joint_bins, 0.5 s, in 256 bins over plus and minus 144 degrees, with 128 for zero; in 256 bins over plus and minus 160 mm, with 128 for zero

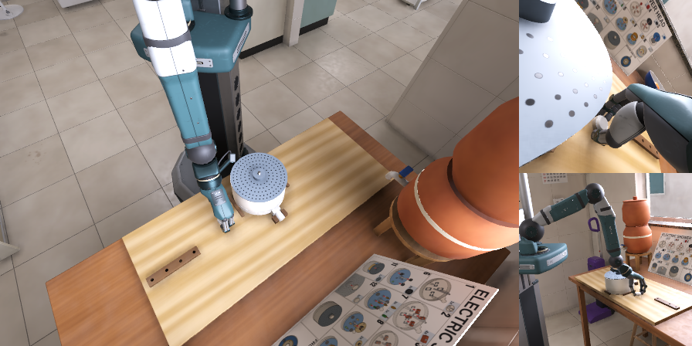R joints -30 60 113 -31 -12, 495 262 34, 9 -10 -99, 77 64 0, 27, tips 15 24 124, 24 65 126, 6 66 125. Torso joints 728. Base. Camera 732 419 748, -51 -10 -86, -23 97 2

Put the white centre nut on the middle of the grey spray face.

127 123 131 130 128 24 128 136 126 128 124 127 128 125 127 128 128 128 128
